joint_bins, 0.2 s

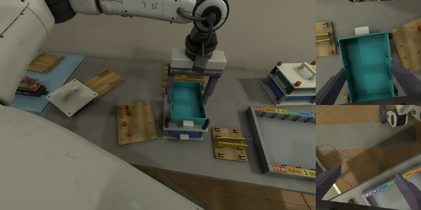R joints 139 88 -116 116 -78 109 -132, 329 -425 218, 0 0 -100, 30 95 0, 128. L joints 103 28 -100 98 -79 85 -87, 455 103 132, -1 1 -100, -43 90 1, 101. Torso joints 333. Base. Head 29 52. Camera 136 36 496, 54 30 -78, 48 -88 0

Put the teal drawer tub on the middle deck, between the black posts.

128 128 128 128 128 128 128 255 122 125 123 128 121 124 130 192 128 128 128 128 128 128
